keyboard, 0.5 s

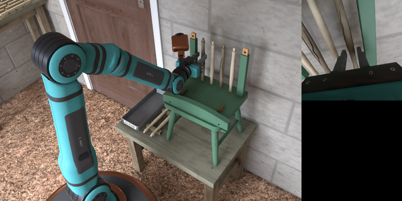R 139 824 1158, 64 0 77, -77 0 64, 29. Camera 1242, -7 68 73, 99 11 0

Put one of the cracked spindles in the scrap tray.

> d2 w2
